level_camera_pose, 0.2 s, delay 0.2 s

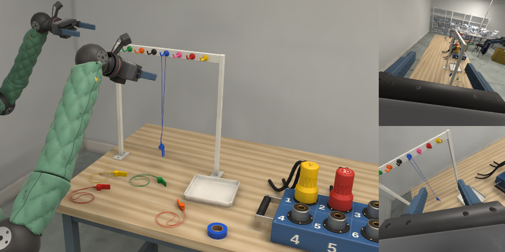R -131 378 1336, 59 36 72, 75 9 -66, 68. L -420 351 1860, 94 7 -33, -34 6 -94, 110. Camera 836, 1 38 92, 100 -2 0
R467594584559536572575509434068 L395588715594507467466506406110

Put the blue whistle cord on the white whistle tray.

R470597610553543573580504440059
